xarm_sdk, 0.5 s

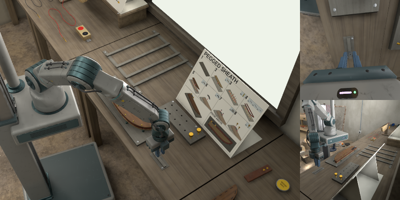R 444 -389 861, 0 0 -100, 98 22 0, 17. Base. Camera 106 -1191 2190, 23 62 -75, 94 -35 -1
arm.set_servo_cartesian([444.4, -389.3, 861.1, 179.8, 0.2, 102.5])
arm.set_gripper_position(131)
base.move(0.0, 0.0, 0.0)

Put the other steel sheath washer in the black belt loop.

arm.set_servo_cartesian([434.5, -272.1, 872.6, 179.9, 0.2, 102.5])
arm.set_gripper_position(0)
base.move(0.1, 0.0, 0.0)
